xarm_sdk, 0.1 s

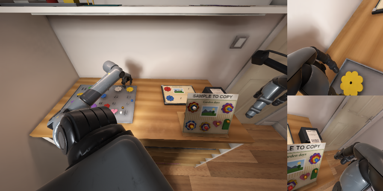R 505 13 300, 0 0 -100, 100 0 0, 96, tips 17 -13 122, 29 106 123, 6 107 125, -18 107 121. L 353 637 55, 0 0 -100, -91 -41 0, 29, tips 17 -15 124, 26 -77 125, 6 -44 75, -13 -41 67. Base. Head 54 44. Camera 99 66 534, 42 58 -70, 81 -59 0
right.set_servo_cartesian([505.3, 12.7, 299.7, -180.0, 0.0, 90.0])
right.set_gripper_position(850)
right.move_thumb(16.8, -12.7, 121.9)
right.move_index(29.1, 106.0, 123.5)
right.move_middle(5.6, 107.0, 124.6)
right.move_ring(-18.0, 106.8, 121.1)
left.set_servo_cartesian([352.6, 637.4, 54.8, -179.9, 0.0, -65.8])
left.set_gripper_position(257)
left.move_thumb(16.6, -15.1, 123.7)
left.move_index(26.3, -77.3, 124.9)
left.move_middle(5.6, -43.9, 74.9)
left.move_ring(-13.1, -40.6, 66.6)
base.move(0.0, 0.0, 0.0)
head.move(53.9, 44.4)

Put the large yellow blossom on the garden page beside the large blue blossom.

right.set_servo_cartesian([505.2, 12.7, 299.8, -180.0, 0.0, 90.0])
left.set_servo_cartesian([354.2, 635.7, 51.7, -180.0, 0.1, -65.8])
left.set_gripper_position(263)
left.move_thumb(16.7, -15.5, 124.0)
left.move_index(26.4, -77.3, 124.8)
left.move_middle(5.6, -43.9, 75.3)
left.move_ring(-13.2, -40.7, 66.6)
